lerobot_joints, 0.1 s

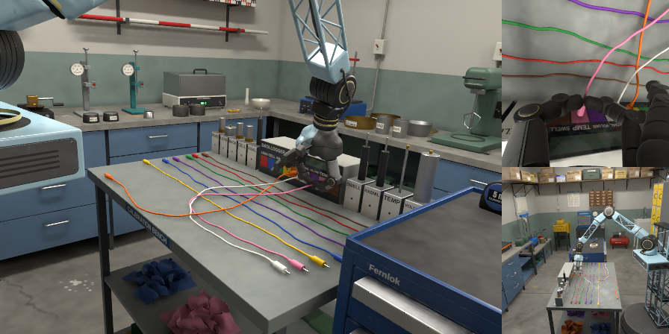R joints 40 53 29 96 -18 32 -93, 766 -185 897, 15 19 -97, 5 98 20, 0, tips 0 -15 158, 30 110 168, 0 8 159, -30 110 168. Torso joints 575. Base. Camera -106 -686 1242, 74 61 -29, 65 -76 6
{"j1.pos": 40.3, "j2.pos": 52.5, "j3.pos": 29.4, "j4.pos": 96.1, "j5.pos": -18.2, "j6.pos": 32.3, "j7.pos": -93.2, "grip.pos": 0, "thumb_x.pos": 0.0, "thumb_y.pos": -15.3, "thumb_z.pos": 158.5, "index_x.pos": 30.3, "index_y.pos": 109.8, "index_z.pos": 168.2, "middle_x.pos": 0.0, "middle_y.pos": 7.5, "middle_z.pos": 159.4, "ring_x.pos": -30.3, "ring_y.pos": 110.2, "ring_z.pos": 167.9, "t1.pos": 575.3, "forward.pos": 0.0, "left.pos": 0.0, "turn_left.pos": 0.0}

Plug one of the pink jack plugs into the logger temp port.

{"j1.pos": 40.0, "j2.pos": 53.0, "j3.pos": 29.4, "j4.pos": 95.0, "j5.pos": -18.2, "j6.pos": 33.0, "j7.pos": -93.3, "grip.pos": 0, "thumb_x.pos": 0.0, "thumb_y.pos": -12.8, "thumb_z.pos": 156.8, "index_x.pos": 30.3, "index_y.pos": 108.9, "index_z.pos": 168.6, "middle_x.pos": 0.0, "middle_y.pos": 4.9, "middle_z.pos": 158.1, "ring_x.pos": -30.3, "ring_y.pos": 109.2, "ring_z.pos": 168.5, "t1.pos": 575.3, "forward.pos": 0.2, "left.pos": 0.0, "turn_left.pos": 0.0}
